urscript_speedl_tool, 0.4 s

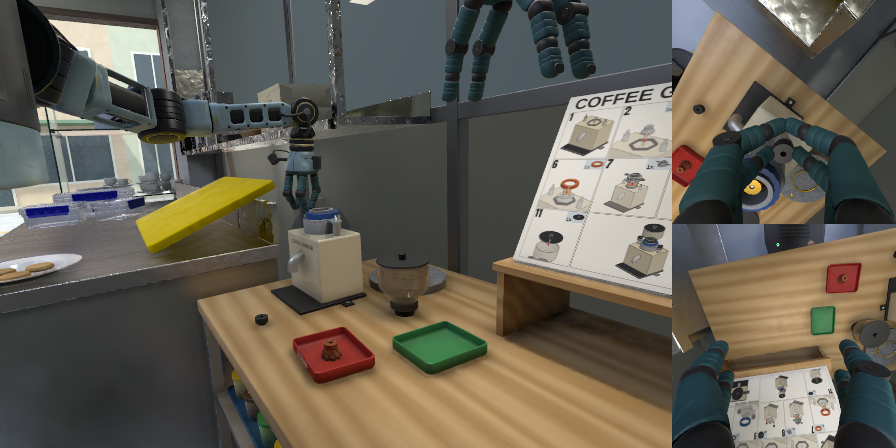R 176 -64 400, 0 100 0, -36 0 93, 112, tips 19 -66 131, 19 66 131, -19 66 131, -19 -66 131. L -92 121 927, -8 100 3, 38 0 92, 0, tips 19 7 127, 19 -4 126, -19 -17 130, -19 16 130. Base. Camera 324, -1 18 98, 100 6 0

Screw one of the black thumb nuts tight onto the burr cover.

speedl(in_tool([0.000, 0.000, 0.000, 0.00, 0.00, 0.00]), a=5) # right
rq_move(0) # right
set_thumb([0.000, 0.000, 0.000]) # right
set_index([0.000, 0.000, 0.000]) # right
set_middle([0.000, 0.000, 0.000]) # right
set_ring([0.000, 0.000, 0.000]) # right
speedl(in_tool([-0.009, 0.029, 0.000, -0.13, 0.00, 1.76]), a=5) # left
rq_move(228) # left
set_thumb([0.000, 0.042, 0.018]) # left
set_index([0.000, -0.057, 0.028]) # left
set_middle([0.000, -0.056, 0.031]) # left
set_ring([0.000, 0.059, 0.028]) # left
set_base([0.000, 0.000, 0.000])
